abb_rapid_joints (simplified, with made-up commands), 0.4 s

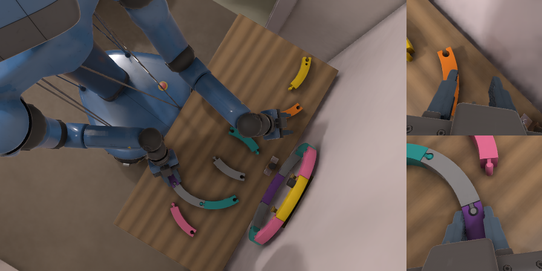R joints -34 -15 117 -37 -82 62, 424 -140 24, 59 -32 -74, -49 -87 -1, 28. L joints -9 15 95 -33 -82 50, 619 254 83, 48 47 -74, 70 -71 0, 47. Torso joints 657. Base. Camera 461 -7 1462, -3 4 -100, 79 61 0
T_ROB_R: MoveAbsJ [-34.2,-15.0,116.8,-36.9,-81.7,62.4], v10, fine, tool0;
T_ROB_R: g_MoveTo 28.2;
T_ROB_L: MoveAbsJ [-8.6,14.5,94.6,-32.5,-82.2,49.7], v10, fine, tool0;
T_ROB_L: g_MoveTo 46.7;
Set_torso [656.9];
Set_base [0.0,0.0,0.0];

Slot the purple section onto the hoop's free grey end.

T_ROB_R: MoveAbsJ [-34.2,-15.3,117.7,-36.6,-82.3,62.0], v10, fine, tool0;
T_ROB_R: g_MoveTo 0.4;
T_ROB_L: MoveAbsJ [-11.0,14.3,95.3,-32.3,-83.0,49.7], v60, fine, tool0;
Set_torso [655.8];
Set_base [-0.1,0.2,0.0];
